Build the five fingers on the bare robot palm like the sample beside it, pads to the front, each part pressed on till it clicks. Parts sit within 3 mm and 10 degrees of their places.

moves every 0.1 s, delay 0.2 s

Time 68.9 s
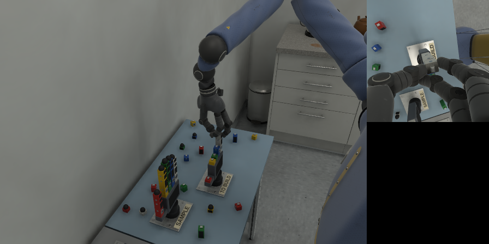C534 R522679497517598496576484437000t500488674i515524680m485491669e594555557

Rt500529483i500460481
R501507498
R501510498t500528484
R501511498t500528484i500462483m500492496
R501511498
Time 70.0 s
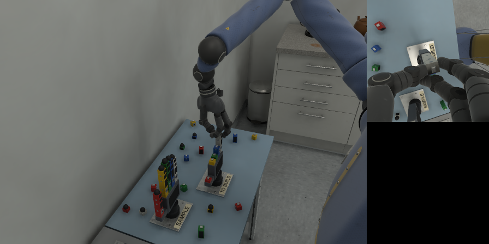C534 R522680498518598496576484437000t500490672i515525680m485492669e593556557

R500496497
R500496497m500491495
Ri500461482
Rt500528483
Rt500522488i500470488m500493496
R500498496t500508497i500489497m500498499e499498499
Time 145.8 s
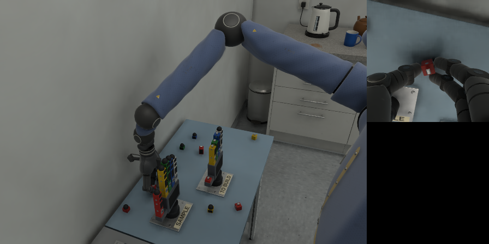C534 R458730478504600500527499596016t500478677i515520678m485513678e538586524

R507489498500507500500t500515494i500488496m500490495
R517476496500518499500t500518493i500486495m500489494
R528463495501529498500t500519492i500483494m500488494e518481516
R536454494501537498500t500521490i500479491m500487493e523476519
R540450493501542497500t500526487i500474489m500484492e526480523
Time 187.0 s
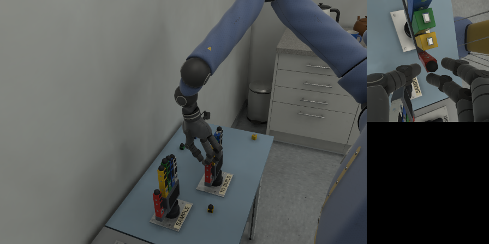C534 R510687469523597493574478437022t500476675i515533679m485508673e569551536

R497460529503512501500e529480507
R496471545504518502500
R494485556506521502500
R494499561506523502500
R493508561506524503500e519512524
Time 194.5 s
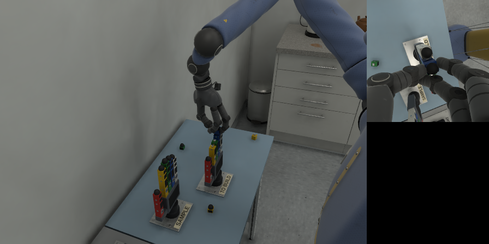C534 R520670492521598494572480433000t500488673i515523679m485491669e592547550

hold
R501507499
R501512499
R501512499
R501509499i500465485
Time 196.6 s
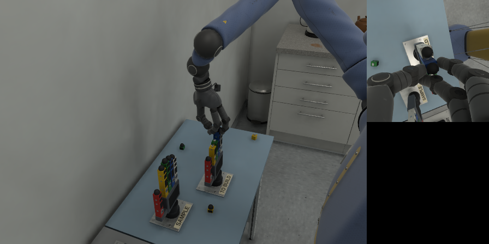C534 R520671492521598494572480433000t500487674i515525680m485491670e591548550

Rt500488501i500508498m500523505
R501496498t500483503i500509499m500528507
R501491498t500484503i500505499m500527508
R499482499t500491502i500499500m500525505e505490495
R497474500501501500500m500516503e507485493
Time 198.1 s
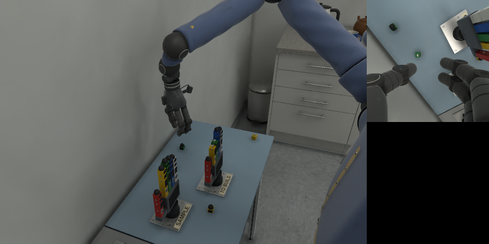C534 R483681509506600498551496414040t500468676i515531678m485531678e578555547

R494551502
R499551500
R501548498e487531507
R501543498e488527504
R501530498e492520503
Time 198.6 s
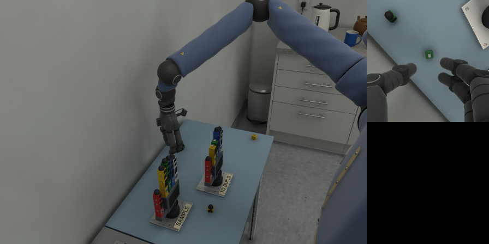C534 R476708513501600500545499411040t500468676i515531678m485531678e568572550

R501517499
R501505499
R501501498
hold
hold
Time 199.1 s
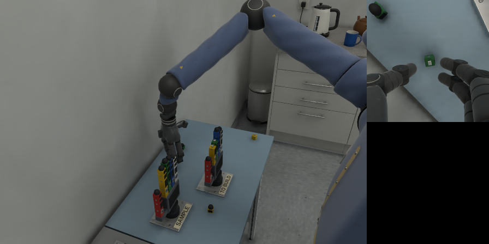C534 R476720513501600500545500411040t500468676i515531678m485531678e564581552

R500506499t500502500i500496499m500498500
R500513499t500505500i500494499m500495500
R500519499i500494500
R500518499t500504500i500495500m500496500e497522507
R501514499t500504500i500496500m500496500e499524509
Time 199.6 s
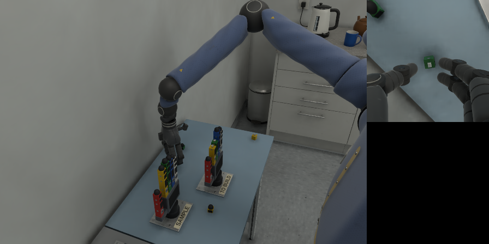C534 R476724513501600500546500411034t500471676i515527678m485528678e563583552

R501508500500500501500t500504500i500495500m500496500e501519508
R501504499t500504500i500495500m500496500e500513505
Rt500504500i500495500m500496500e499507502
Rt500504500i500495500m500496500
Rt500504500i500495500m500496500
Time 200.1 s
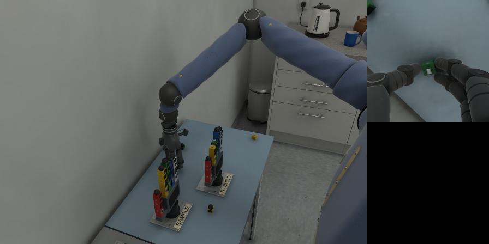C534 R476730513500600500546500411022t500477676i515521678m485522678e563591555

Rt500499500i500501500m500496500
Ri500501500m500496500
Rm500496500
Rm500496500
Rm500495500
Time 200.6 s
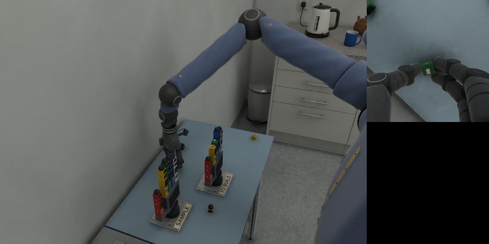C534 R476730513500600500546500411018t500478677i515520678m485517678e563591555

hold
Rm500495500
R500498499m500495500
R500494499m500495500
R501488499t500507498i500493498m500496498
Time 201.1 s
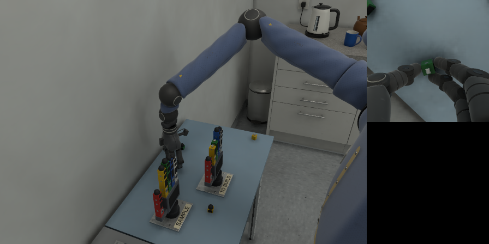C534 R476730513500600500546500411016t500477677i515520678m485511678e563591555

R501476499t500520492i500483494m500487493
R501463498t500504500i500495500m500499500e507480498
R502452496500499500500t500500502i500498501e510473497
R506448494500498499500t500497504i500501503e512471497
R515448489500496498500t500501502i500498501e515470498
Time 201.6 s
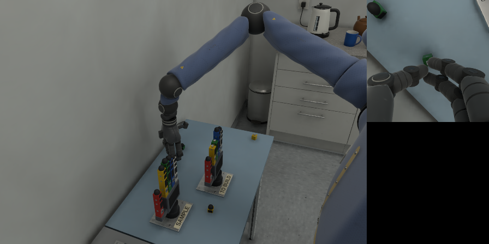C534 R476719513500600500546500411000t500488674i515510676m485503676e565586555

R525448484500494498500t500504501i500496501e518469499
R532448479499493497500t500505500i500496500e522468499
R537447476499492497500t500505500e523467498
R539448474499491497500t500513494i500489495m500490496e524468497
R539447474499490496500t500525485i500479489m500480490e524469497
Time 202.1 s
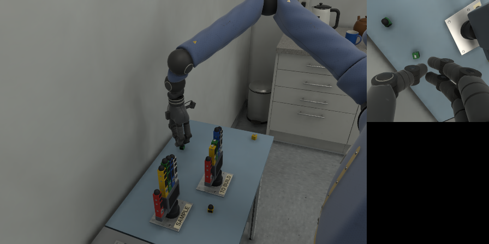C534 R488691505502600499554498416000t500489677i515508678m485506678e576568554

R539449474498490496500t500532479i500473485m500474485e524471495
R538451474498491496500t500528483i500478488m500478488e525469493
R537462474498491496500t500522488i500483492m500483491e523470491
R534475476499492497500t500515491i500489494m500488494e518479494
R526496482499494497500t500509494i500493496m500493496e507495500
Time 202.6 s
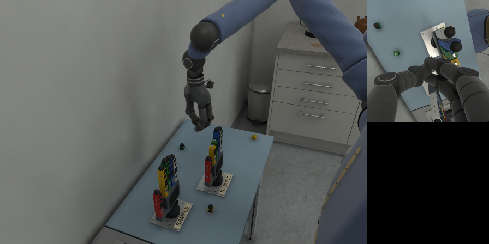C534 R508665492506600498568495427000t500495674i515502676m485502676e590550552

R518513488499496497500t500504497i500497498m500497498e498507505
R509517493499497498500t500498500i500502501m500502501e495510505
R503512497t500496501i500504502m500504502
hold
R501500498m500503501
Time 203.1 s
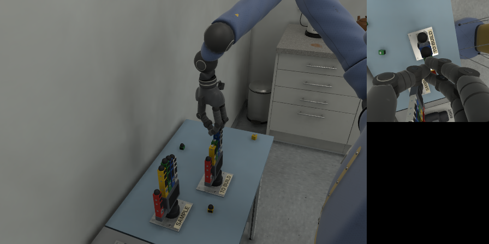C534 R518666485509600498574492433000t500493674i515504676m485503676e594546551

Rm500501500
Rt500513494i500491495m500490495
R499499499t500519490i500485492m500485492
R497499499500501500500t500508495i500495496m500495496
R492499500t500487501i500514501m500514501
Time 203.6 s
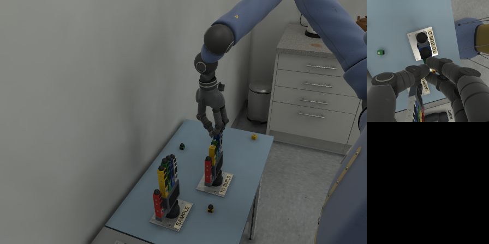C534 R518667485509600497574491433000t500493674i515505677m485504677e594547551

R478501501501503501500t500473503i500525502m500525502
R462505500501505502500t500473504i500526503m500527503
R449518500501507503500m500518502e465514487
R444531503502508503500t500493501e460521487
R449542514502508503500e464529495
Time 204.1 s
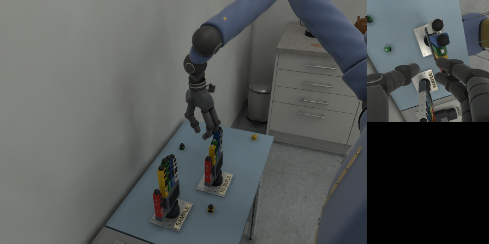C534 R506669486508600497570493429034t500470676i515527678m485527678e587549549

R457548528501508504500i500501500e473536505
R466550542501508505500t500501500e485537514
R474550550502507504500i500499499m500499499e491538518
R480550545502506504500e492537516
R484550533501505504500i500499500e491535513
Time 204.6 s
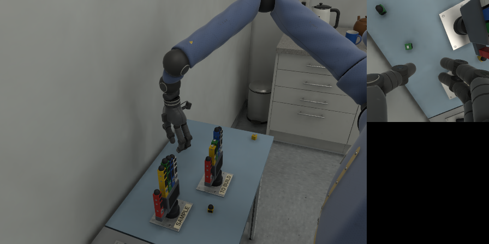C534 R482693501504600499559497419042t500467676i515531678m485531679e571563547

R490547518501503503500
R496540507
R499528501
R500514499
R501504498
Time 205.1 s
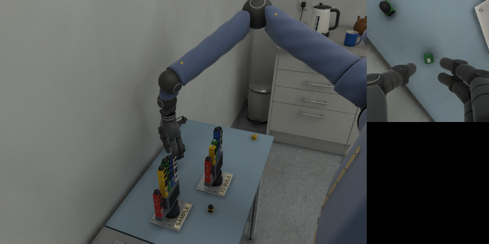C534 R476718514501600500554499416040t500468676i515530678m485530678e566580553

hold
hold
hold
R500506500t500505500i500495500m500496500
R500514500500501500500
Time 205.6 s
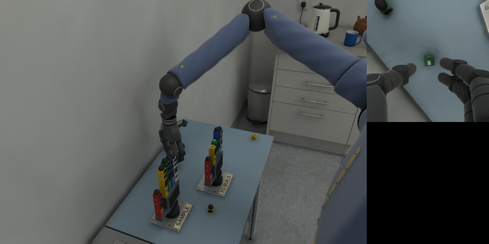C534 R476720514500600500554500416040t500468676i515530678m485530678e565583554

R501519499i500495500
R501519499t500505500i500495500m500496500e492513498
R500514499t500505500i500495500m500496500
R500508499i500495500m500496500
R501503499t500505500i500495500m500496500
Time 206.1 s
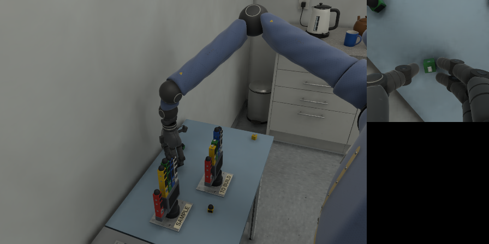C534 R476729514500600500554500416029t500474676i515524678m485525678e563587554

Rt500504500i500495500m500496500
Rt500504500i500495500m500496500
Rt500499500i500499499m500496500
Rt500499500i500500499m500496500
Rm500496501
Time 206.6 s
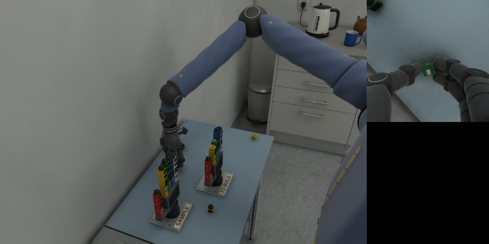C534 R476730514500600500554500416018t500479677i515519679m485520678e563589554

Rm500496500
Rm500495500
Rm500494500
hold
Rm500494500
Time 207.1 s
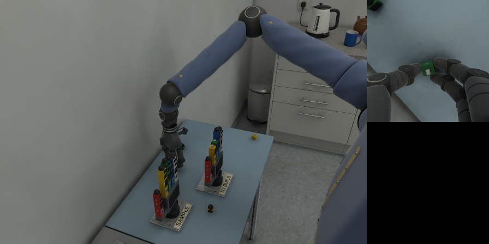C534 R476730514500600500554500416017t500478677i515519678m485515678e563589554

R500498499m500499499
R500494499t500512496i500492498m500491496
R500488499t500519492i500486495m500487493
R501476498t500520492i500485495m500486494
R502463498t500520491i500481493m500487494
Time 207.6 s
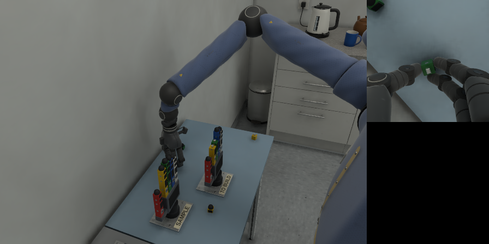C534 R476730514500600500554500416013t500479676i515519678m485510678e563588554

R503453497t500523489i500478491m500486493e509474496
R506449495500499499500i500478490e510470494
R514447489500497498500t500526487i500475489m500485492e514469496
R524447483500495498500t500529484i500472487m500482491e519469498
R532448478500494497500t500532482i500469485m500480489e522468498
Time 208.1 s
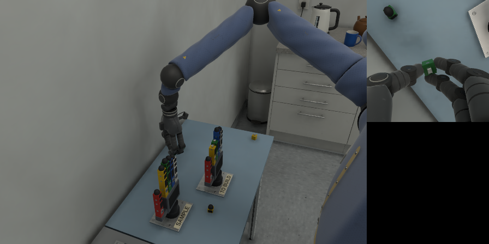C534 R478708513500600500554500416007t500483675i515519678m485505675e568576553

R537448475499494497500e524468498
R539448473499494497500t500532482i500468484e525468497
R539447473499493496500m500481490e525469496
R539448473499493496500e525471495
R538451473499493496500e525473495
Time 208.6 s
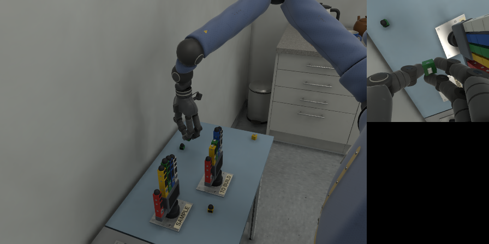C534 R494683502503600499562498422005t500483675i515519678m485503675e582558552

R537462474498493496500e521479496
R534476476498494496500e516486499
R526496481499496497500
R518513487499497498500
R509517493i500467484m500482491
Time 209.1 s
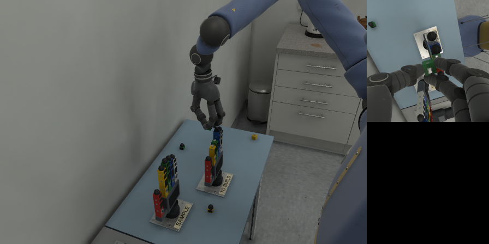C534 R515661487508600498572493431005t500483675i515519678m485503675e595544550

R503511497
R501505498
hold
hold
hold
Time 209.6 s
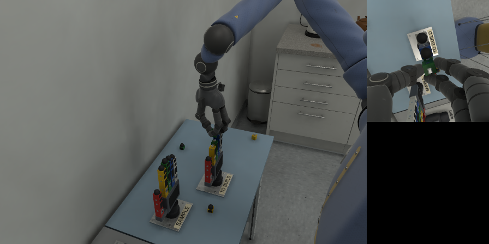C534 R518667485509600497573491432005t500483675i515519678m485503675e594547551

R501506498501499500500
R502514499501498500500
R502514499i500466483m500483491
R501509499
R500507498
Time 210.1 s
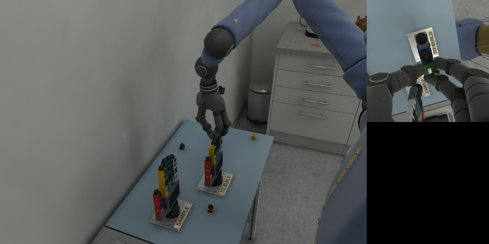C534 R519670485509600498574492433005t500483675i515519678m485503675e592548552

R500506498e497503500
R501503498
R501502499
hold
hold
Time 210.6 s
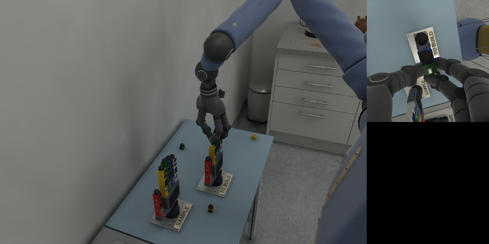C534 R519674485509600498574492434005t500483675i515519678m485503675e591549552

R501506499
R501509498i500466482m500484492
R501510499t500532482i500470487m500479488
R500510499
hold
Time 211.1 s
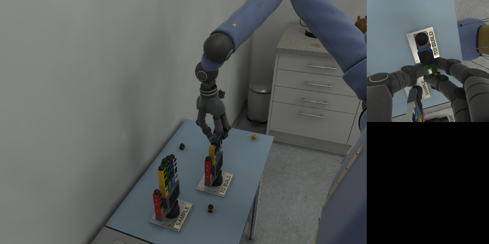C534 R519674485509600498574492433005t500484674i515519677m485503675e591550552

R501510498
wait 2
R501504499
R501499499
R501497498
R501495498
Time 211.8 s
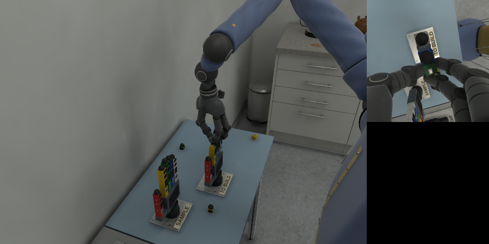C534 R519674485510600498574492434004t500484674i515520677m485503675e590550552

hold
hold
R500497497t500525487i500476490m500484491
R500498496t500509496i500492497m500494497
R500494496t500499500i500501500m500501500
R501489498500499500500t500498500i500502500m500502500
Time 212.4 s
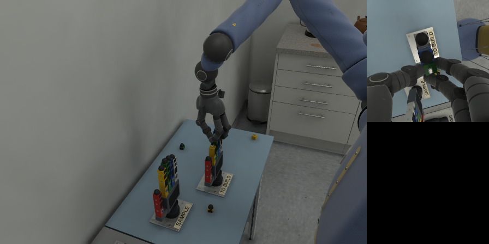C534 R519674485510600498574492434005t500484674i515520678m485503675e591550552

R506479505500496501500t500498500i500503500m500504500e517489501
R513472515500491501500t500497500i500504500m500505500
R523476530499485501500t500487501i500511500m500525501
R530487541498478501500t500489501i500508500m500524502
R534501548499475501500t500491501m500520502e551506527
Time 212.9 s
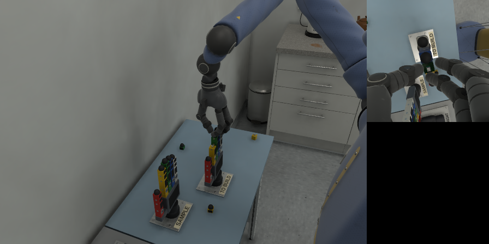C534 R521667488509600499579493439012t500481675i515523678m485507676e597545552

R535513549499473501500e550511527
R535528548499472501500t500498501e546522530
R536540549500472502500e544532532
R536547550500473502500e543537532
R537549550500473502500e544540529
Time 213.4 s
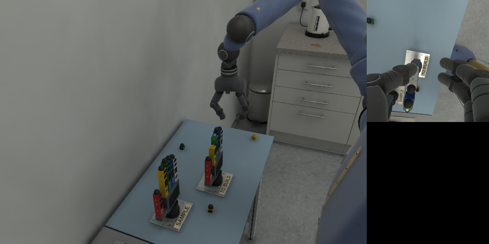C534 R539670513506600498598494480039t500469676i515531678m485530677e625550566

R537550549501473502500e545543527
R537551549501472502500e548546525
R536550550501472502500e549546521
R536550549501473501500e549547518
R533546544502476501500e544542513
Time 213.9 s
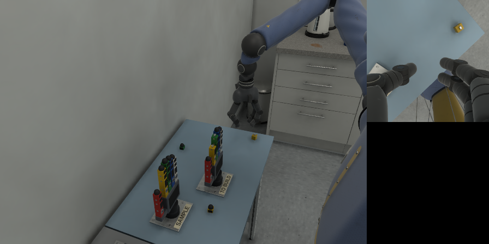C534 R557694537503600499597498525040t500468677i515531678m485530678e650572581

R528541537502480501500e538536509
R517527524502487501500e526528506
R509514512501493501500e515520503
R503504504501497500500e507511502
hold
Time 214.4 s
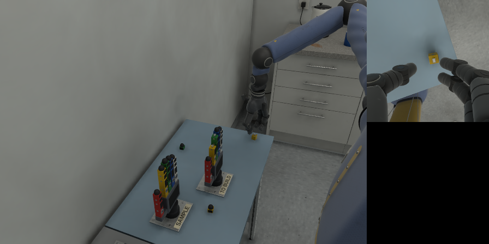C534 R575719560500600499576501565040t500468677i515531678m485530678e671592587

R500499499501500500500
hold
R500500499t500504500i500496500m500497501
R500505499t500505500i500495500m500496501e500511502
R500512500t500505500e499521504
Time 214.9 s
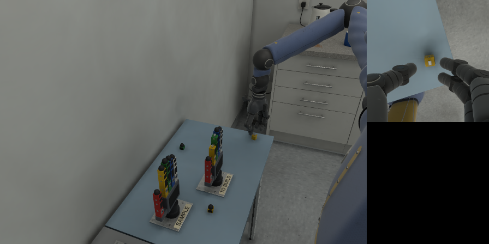C534 R576721562500600500574500567040t500468677i515531678m485530678e672594587

R500518500t500505500i500495500m500494500e500525505
R500519499t500505500i500495500m500494500e499520504
R501514498t500505500i500495500m500494500
R500508498t500505500i500495500m500494500
Rt500505500i500495500m500494500
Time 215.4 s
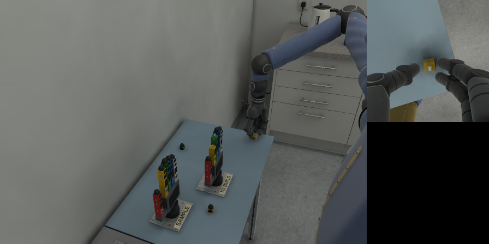C534 R575728562500600500574500567026t500475677i515524678m485524678e671602589

R500500499501500500500t500505500i500495500m500494500
Rt500499500i500501500m500494500
Rt500499500i500501500m500494500
Rm500493499
Rm500493499
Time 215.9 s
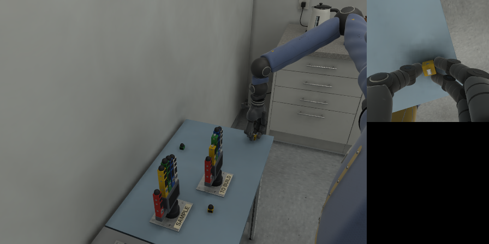C534 R575731562500600501574500567016t500480677i515520679m485516679e670603589

Rt500501499i500499499m500497499
Rt500512496i500491497m500492497
Rt500519492i500485495m500488494
Rt500520492i500484495m500487494
Rt500520490i500480492m500487493
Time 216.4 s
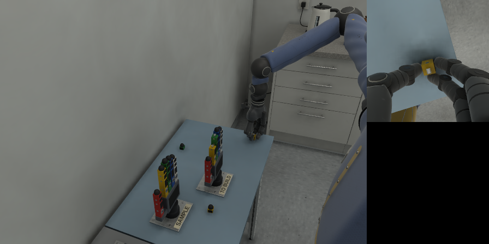C534 R575731562500600501574500567014t500479677i515520678m485510678e670603589

R500498498500501500500t500523489i500476490m500486493
R499494495500502500500t500523488i500475489
R496488490500504500500t500524488i500474489m500486493
R490476475500510499500t500525487i500473488
R485463460500516499500m500486493e474476497
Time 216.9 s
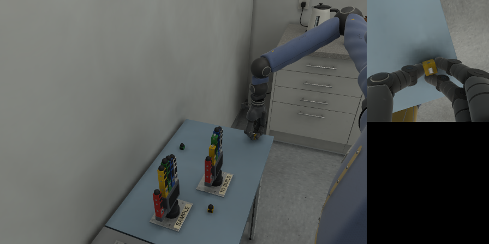C534 R575730562500600501575500566006t500484675i515520678m485504675e670602589

R483453446500522498500t500527485i500471487m500484492e464466494
R482448437500525498500t500530483i500468485m500482491e459461491
R481447434500526498500t500532482i500466484m500481490e455459488
R479447435499527498500e453457483
R475447438499527498500e452456479
